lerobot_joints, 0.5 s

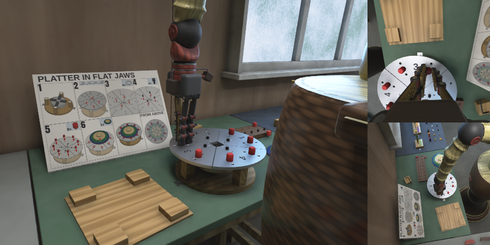R joints -14 32 27 107 2 14 -87, 488 118 941, -1 0 -100, 99 17 -1, 16. Torso joints 414. Camera -98 412 1202, 85 -43 -32, -44 -90 3
{"j1.pos": -14.1, "j2.pos": 32.4, "j3.pos": 26.6, "j4.pos": 107.4, "j5.pos": 1.6, "j6.pos": 14.0, "j7.pos": -87.3, "grip.pos": 12, "t1.pos": 414.2}

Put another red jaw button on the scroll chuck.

{"j1.pos": -14.2, "j2.pos": 32.8, "j3.pos": 26.8, "j4.pos": 107.1, "j5.pos": 1.3, "j6.pos": 13.6, "j7.pos": -86.9, "grip.pos": 21, "t1.pos": 414.2}
